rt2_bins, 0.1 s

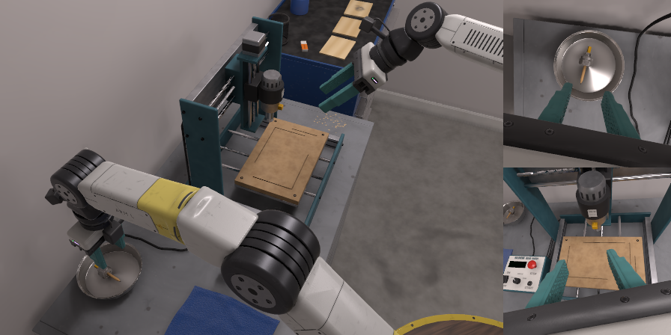R 737 25 318, 33 58 -74, 87 -50 0, 60. L 621 584 143, 9 7 -99, 62 -79 0, 46. Camera 87 474 915, 63 -25 -74, -37 -93 1

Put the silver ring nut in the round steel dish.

0 128 128 128 128 128 128 116 127 127 130 128 128 128 148
